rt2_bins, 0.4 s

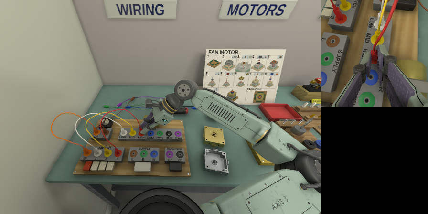R 568 78 63, -11 64 -76, 99 17 0, 10. Base. Camera 239 2 505, 73 2 -69, 2 -100 0

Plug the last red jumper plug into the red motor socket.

0 128 127 126 127 129 127 201 128 128 128
